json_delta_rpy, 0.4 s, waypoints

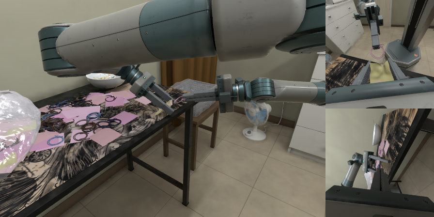R 506 299 823, 34 92 -19, -9 -17 -98, 2. L 522 351 782, -28 -74 -61, -94 35 0, 60. Camera -175 457 1136, 89 -9 -46, -11 -99 -2

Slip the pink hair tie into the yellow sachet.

{"right": {"position": {"x": 11.8, "y": 26.7, "z": -15.4}, "rotation": {"roll": 2.2, "pitch": 6.4, "yaw": -1.0}, "grip": 0.00}, "left": {"position": {"x": 0.0, "y": 0.1, "z": 0.0}, "rotation": {"roll": 0.1, "pitch": -0.1, "yaw": 0.0}}}
